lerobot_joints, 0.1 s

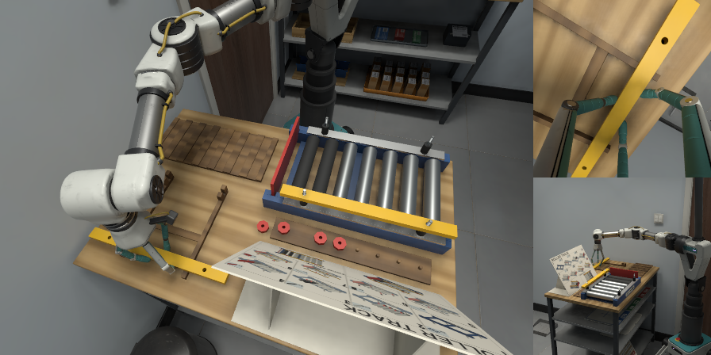R joints 84 92 -85 53 94 -84 21, 293 -893 23, 0 0 -100, 50 -86 0, 48, tips 0 -15 202, 33 20 199, -32 20 199. Torso joints 266. Base. Camera 669 -819 683, -47 33 -82, 65 75 -7
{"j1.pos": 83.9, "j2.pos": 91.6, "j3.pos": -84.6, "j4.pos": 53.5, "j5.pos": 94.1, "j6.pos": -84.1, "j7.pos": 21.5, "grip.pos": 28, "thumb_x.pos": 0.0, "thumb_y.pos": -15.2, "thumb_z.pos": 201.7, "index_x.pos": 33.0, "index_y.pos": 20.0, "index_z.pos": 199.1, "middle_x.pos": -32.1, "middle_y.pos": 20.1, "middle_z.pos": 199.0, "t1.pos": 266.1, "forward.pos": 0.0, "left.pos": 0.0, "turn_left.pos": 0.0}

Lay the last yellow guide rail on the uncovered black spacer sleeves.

{"j1.pos": 83.9, "j2.pos": 91.9, "j3.pos": -84.6, "j4.pos": 54.3, "j5.pos": 94.1, "j6.pos": -84.0, "j7.pos": 22.0, "grip.pos": 19, "thumb_x.pos": 0.0, "thumb_y.pos": 3.0, "thumb_z.pos": 195.7, "index_x.pos": 26.8, "index_y.pos": 5.4, "index_z.pos": 197.1, "middle_x.pos": -26.0, "middle_y.pos": 5.4, "middle_z.pos": 197.0, "t1.pos": 266.1, "forward.pos": 0.0, "left.pos": -0.1, "turn_left.pos": 0.0}
